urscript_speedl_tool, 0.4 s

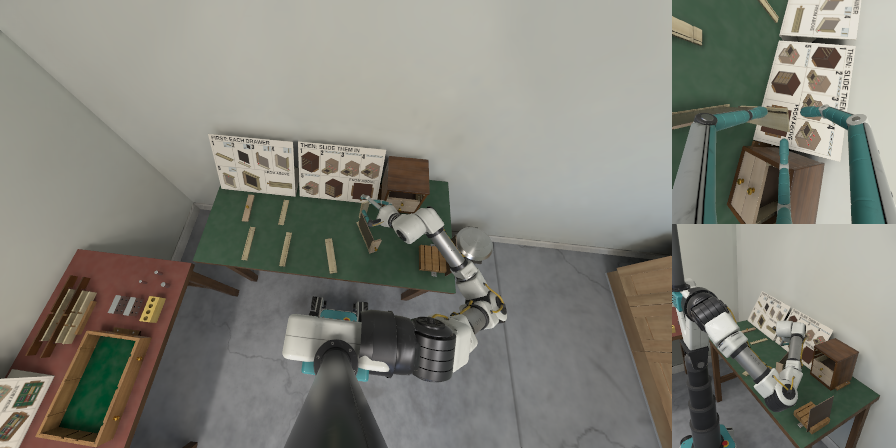R 131 941 506, -38 63 67, 33 -59 74, 58, tips 0 -36 199, 30 18 199, -30 18 199. Base. Camera 1180, 0 92 40, 100 1 0

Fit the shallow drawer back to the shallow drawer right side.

speedl(in_tool([0.025, 0.028, -0.008, 0.88, -0.47, -0.77]), a=5)
rq_move(171)
set_thumb([0.000, 0.000, 0.000])
set_index([0.000, 0.000, 0.000])
set_middle([0.000, 0.000, 0.000])
set_base([0.000, 0.000, 0.000])
